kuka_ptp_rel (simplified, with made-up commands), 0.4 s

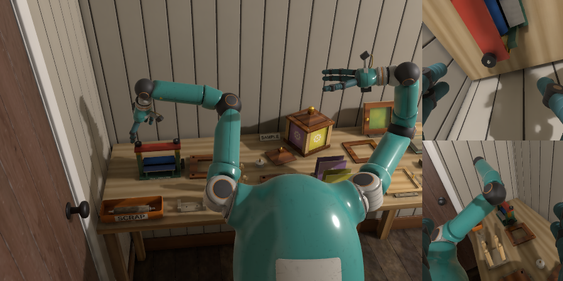R joints 118 66 12 113 118 -85 125, 312 -123 1294, 22 96 -19, 96 -25 -16, 126, tips 0 -75 146, 12 74 147, -12 74 147. L joints 153 20 86 99 -104 -89 -116, 454 535 1031, 30 22 -93, -89 43 -18, 99, tips 0 59 145, 12 -57 147, -12 -57 147. Torso joints 299. Base. Camera -822 247 1878, 81 1 -58, -1 -100 -3

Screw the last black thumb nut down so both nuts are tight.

R: PTP_REL {A1 -0.21, A2 -0.05, A3 0.09, A4 0.06, A5 -0.02, A6 0.01, A7 -0.06}
L: PTP_REL {A1 0.76, A2 -6.14, A3 -4.82, A4 12.01, A5 5.68, A6 2.54, A7 16.00}
L: GRIP(99.4)
